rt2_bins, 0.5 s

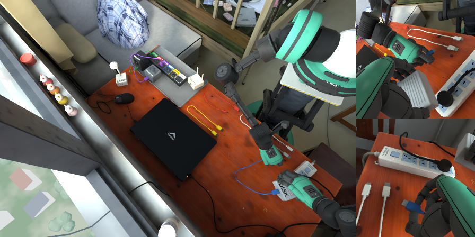R 421 -36 21, -28 20 -94, 59 81 -1, 4, tips 19 33 107, 18 59 108, 6 45 63, -10 43 56, -22 42 51. L 548 37 125, 0 1 -100, 68 74 1, 69, tips 14 -10 124, 21 -93 125, 4 -94 125, -13 -94 121, -28 -89 109. Base. Camera 785 -310 878, -34 -23 -91, -49 87 -3

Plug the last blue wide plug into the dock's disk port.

0 140 94 165 112 69 158 255 126 121 132 127 134 132 128 128 128 128 128 128 128 128 128 127 97 139 128 127 168 112 128 128 128 128 128 128 128 128 128 128 128 128 128 128 128 128 128 128
